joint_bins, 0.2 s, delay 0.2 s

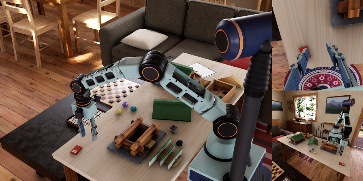R joints -26 47 -11 72 9 62 95, 599 206 102, -1 0 -100, -99 -16 1, 52. Torso joints 286. Base. Camera -277 983 1093, 50 -67 -55, -81 -59 -3

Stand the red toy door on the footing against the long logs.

128 149 129 99 129 135 131 97 128 128 128 128
